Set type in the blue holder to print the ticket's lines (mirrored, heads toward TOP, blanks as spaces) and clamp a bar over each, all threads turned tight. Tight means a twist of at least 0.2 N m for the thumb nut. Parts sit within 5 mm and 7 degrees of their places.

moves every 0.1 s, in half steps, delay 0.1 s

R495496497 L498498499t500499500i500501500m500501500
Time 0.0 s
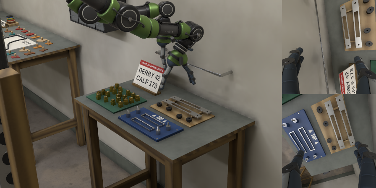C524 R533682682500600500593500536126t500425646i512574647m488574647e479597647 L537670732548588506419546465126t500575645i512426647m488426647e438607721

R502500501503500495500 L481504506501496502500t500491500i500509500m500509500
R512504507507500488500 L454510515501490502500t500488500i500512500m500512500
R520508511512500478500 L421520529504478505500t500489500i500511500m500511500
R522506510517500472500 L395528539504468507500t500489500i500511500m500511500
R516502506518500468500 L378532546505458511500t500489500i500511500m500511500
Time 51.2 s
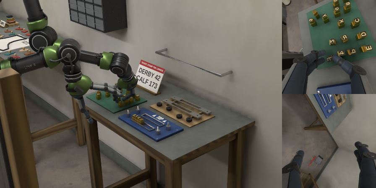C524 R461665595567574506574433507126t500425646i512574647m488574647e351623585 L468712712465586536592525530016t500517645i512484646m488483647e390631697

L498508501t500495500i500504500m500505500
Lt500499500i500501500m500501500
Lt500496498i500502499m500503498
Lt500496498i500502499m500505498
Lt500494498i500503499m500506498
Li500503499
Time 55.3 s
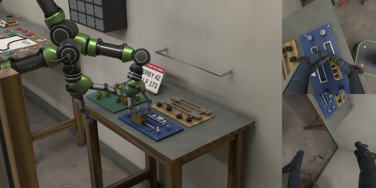C524 R461665595567574506574433507126t500425646i512574647m488574647e351623585 L495705659528592472405522477006t500512645i512492645m488487647e414624692

hold
hold
hold
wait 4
L496502499500498500500
L496504499
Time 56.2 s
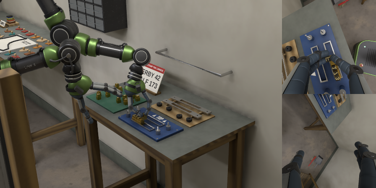C524 R461665595567574506574433507126t500425646i512574647m488574647e351623585 L495705659528592472405522477006t500512645i512492645m488487647e414624692

L494508500
L496510501
L496512501
L498514501
L498514501
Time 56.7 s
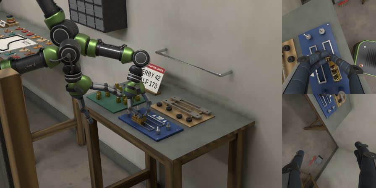C524 R461665595567574506574433507126t500425646i512574647m488574647e351623585 L494707659528592472405522476006t500512645i512492645m488487647e414624692

L498514501
L498512501
L499512502
L497512503
L495512506
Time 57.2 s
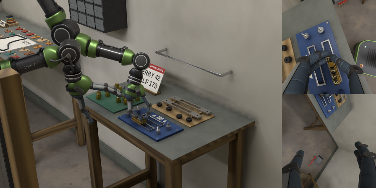C524 R461665595567574506574433507126t500425646i512574647m488574647e351623585 L494710659528592472405522476006t500512645i512492645m488487647e415623692

L495512506
L495512506t500497499m500508497
L495510504
Lt500498499m500505498
Lt500499500m500501500
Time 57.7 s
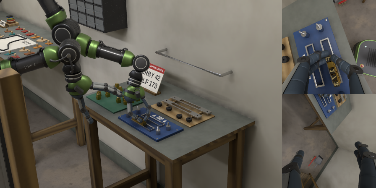C524 R461665595567574506574433507126t500425646i512574647m488574647e351623585 L494712660528592472405522476006t500512645i512492645m488487647e416623692

L498498501t500501500i500499500m500498500
Lt500502500i500497500m500497500
L498496501t500504499i500495500m500496499
Lt500503500m500497500
Lt500503500i500496501m500499500
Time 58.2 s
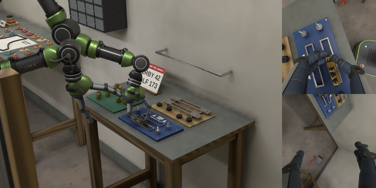C524 R461665595567574506574433507126t500425646i512574647m488574647e351623585 L494712660529592472405522476013t500516645i512488645m488483647e416623692

Li500497501
Li500497501
L497490503t500501500i500497501
L495470510502502499500
L489454528505510503500
L478454560512524507500
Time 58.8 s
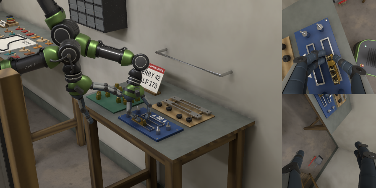C524 R461665595567574506574433507126t500425646i512574647m488574647e351623585 L493710661528592472405522477017t500518645i512484646m488483647e415623692

L468464592519540509500
L462476613525552507500
L456486623528560504500
L453492626532568497500
L451494626534576496500
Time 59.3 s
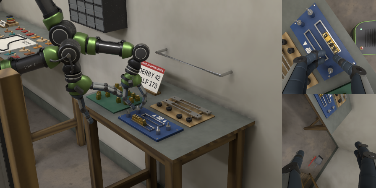C524 R461665595567574506574433507126t500425646i512574647m488574647e351623585 L487704679518596478402520508018t500518645i512484646m488483647e412625696

L453494626535580500500
L454494623535584505500
L452496622534586501500
L450498623529588494500
L444498624523588485500
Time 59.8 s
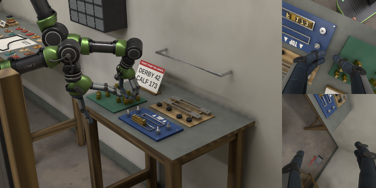C524 R461665595567574506574433507126t500425646i512574647m488574647e351623585 L478704706511599492426513566018t500518645i512484646m488483647e400629698

L443498627517590479500
L439496628513588473500
L440496630508588469500
L438496630501584466500
L438498630496580466500
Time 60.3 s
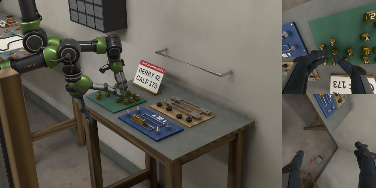C524 R461665595567574506574433507126t500425646i512574647m488574647e351623585 L468703728522597489472516595018t500518645i512484646m488483647e380632699

L438498632492574465500
L440502632490566465500
L445512628491556467500
L454520613492544473500
L469526580496530480500
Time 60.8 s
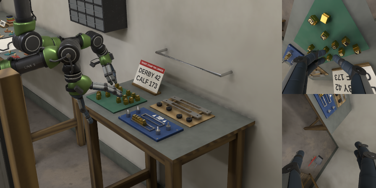C524 R461665595567574506574433507126t500425646i512574647m488574647e351623585 L457704752532589468522526594018t500518645i512484646m488483647e373631695

L482526545499518488500
hold
hold
L498502499
hold
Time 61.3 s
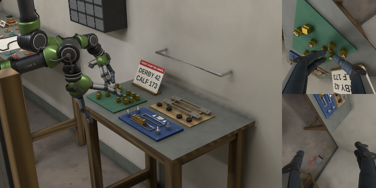C524 R461665595567574506574433507126t500425646i512574647m488574647e351623585 L454708760535586463534525591018t500518645i512484646m488483647e377632699

hold
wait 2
L499500498
L501500498
hold
hold
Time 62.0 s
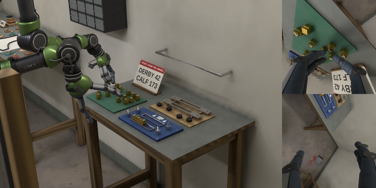C524 R461665595567574506574433507126t500425646i512574647m488574647e351623585 L454708760535586464534525591018t500518645i512484646m488483647e377632699

hold
L501504498
L503510495500498500500
L503518495
L503522495
L501522498500498500500
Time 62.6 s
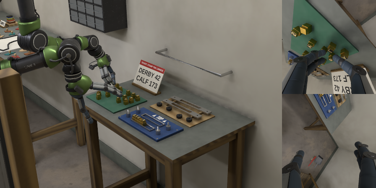C524 R461665595567574506574433507126t500425646i512574647m488574647e351623585 L455710759535586464533525591018t500518645i512484646m488483647e378632699

L501518498t500496500i500504500m500505500
L499514498t500495500
L500510500i500504500m500505500
Lt500495500i500505500m500505500
Lt500498499i500502499m500502499
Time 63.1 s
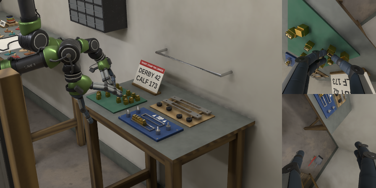C524 R461665595567574506574433507126t500425646i512574647m488574647e351623585 L455714759535586464532525591009t500514646i512486647m488488647e378632700

Lt500496498i500504498m500503498
hold
Lt500495498i500506498m500503499
hold
L499494498
L499472498
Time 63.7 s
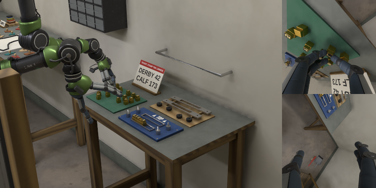C524 R461665595567574506574433507126t500425646i512574647m488574647e351623585 L455714759535586464532525591005t500512645i512486646m488492645e378632700

L500446494i500507498
L511428472500502500500
L523426441501504502500
L538444408501504502500
L548464384501506504500
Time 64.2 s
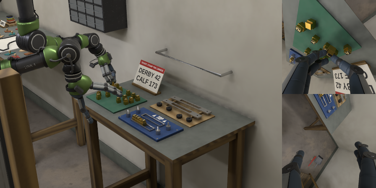C524 R461665596567574506574433507126t500425646i512574647m488574647e351623585 L457705756535587464533525591005t500512645i512487647m488493645e376632697

L552484371501506504500
L555492366503508503500
L555498366502508501500
L557498365502508501500
L555500366501508502500
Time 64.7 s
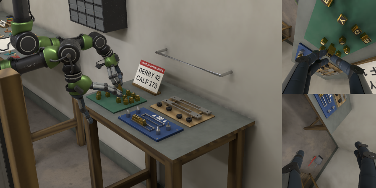C524 R461665595567574506574433507126t500425646i512574647m488574647e351623585 L468701729530588464537524590005t500512645i512487647m488493645e369631695

L556498363501508504500
L554498364501508504500
L556498363503508503500
L557498365503508503500
L557498365501508504500
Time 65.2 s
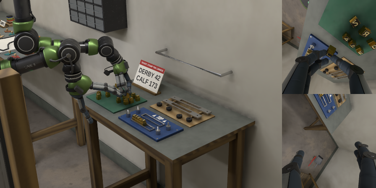C524 R461665595567574506574433507126t500425646i512574647m488574647e351623585 L478701705527590464540523589005t500512645i512487647m488493645e372632698

L557498365501508502500
L556498363501508504500
L554498364503508503500
L555498366503508503500
L552502369
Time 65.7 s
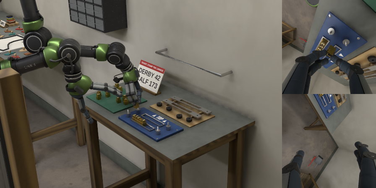C524 R461665595567574506574433507126t500425646i512574647m488574647e351623585 L490701679522591465544523587005t500512645i512487647m488493645e386631697

L549508380501506502500
L535516411
L519520444
L507518475
hold
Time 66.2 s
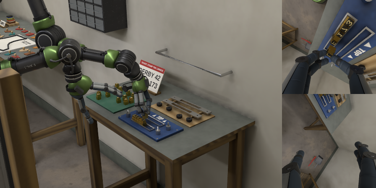C524 R461665595567574506574433507126t500425646i512574647m488574647e351623585 L499703658520592465547522586005t500512645i512487647m488493645e400628690

hold
hold
L498498501
Lt500497499i500508497
hold
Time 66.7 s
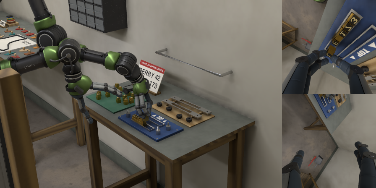C524 R461665595567574506574433507126t500425646i512574647m488574647e351623585 L499705656520591465547522585005t500512645i512487647m488493645e401628690

L498498501
hold
L499498502
hold
hold
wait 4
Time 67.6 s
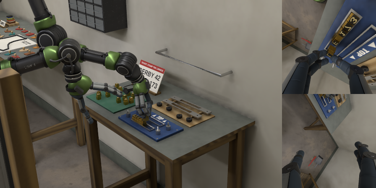C524 R461665595567574506574433507126t500425646i512574647m488574647e351623585 L499705657520591465547522585005t500512645i512487647m488493645e401628690

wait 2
L498498501501500502500
L499502498501502504500
L499504498
L499508498
L498510501
L498512501
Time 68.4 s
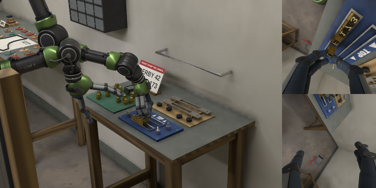C524 R461665595567574506574433507126t500425646i512574647m488574647e351623585 L499706656518592465547523585005t500512645i512487647m488493645e402628689

L498512501
L498512501
L498512501
L498512501
L496512501
